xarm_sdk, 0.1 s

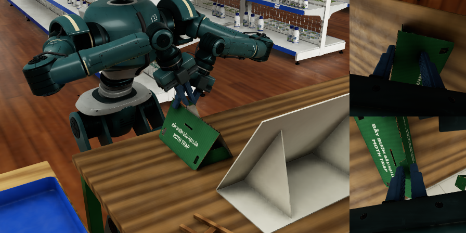R 438 -58 166, 7 38 -92, 15 91 39, 11. L 355 -12 97, -9 -49 -87, 16 85 -50, 41. Base. Camera 1284 -762 665, -71 55 -45, 62 78 -2
right.set_servo_cartesian([437.8, -58.3, 166.2, 157.0, 0.3, 170.4])
right.set_gripper_position(83)
left.set_servo_cartesian([354.5, -12.4, 96.9, -150.0, 0.0, 169.3])
left.set_gripper_position(313)
base.move(0.0, 0.0, 0.0)

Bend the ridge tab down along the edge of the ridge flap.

right.set_servo_cartesian([437.9, -56.7, 161.0, 157.0, 0.1, 170.4])
left.set_servo_cartesian([353.9, -12.9, 92.9, -149.9, -0.2, 169.1])
left.set_gripper_position(309)
base.move(0.0, -0.1, 0.0)
